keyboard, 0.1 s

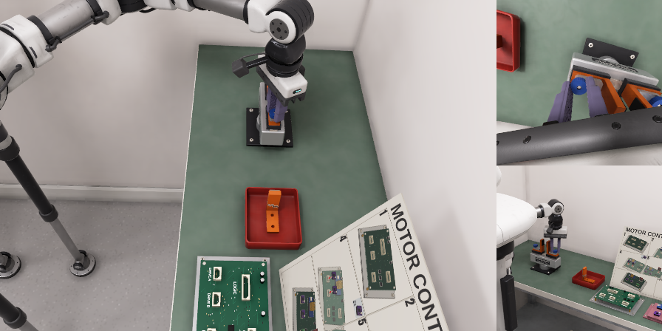R 96 658 639, 0 100 0, -47 0 88, 21. Base. Camera 781, 5 80 60, 100 -6 0

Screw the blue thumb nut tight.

> z12
